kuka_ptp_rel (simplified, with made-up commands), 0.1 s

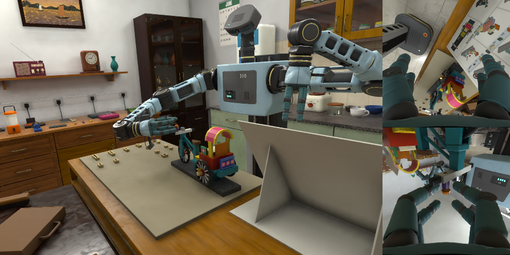R joints 73 21 -91 46 -5 106 -15, 455 -39 195, -65 75 10, -76 -65 1, 20, tips 18 -18 131, 19 18 131, -19 18 131, -19 -18 131. L joints 108 101 -77 130 -69 111 63, 300 370 261, 4 -8 -100, 87 49 0, 112, tips 19 66 131, 19 -66 131, -19 -66 131, -19 66 131. Torso joints 686. Base. Camera 976 752 404, -59 -77 -23, -78 62 -6

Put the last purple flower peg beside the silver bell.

R: PTP_REL {A1 0.16, A2 1.91, A3 0.09, A4 1.77, A5 0.02, A6 0.16, A7 0.17}
R: GRIP(19.8)
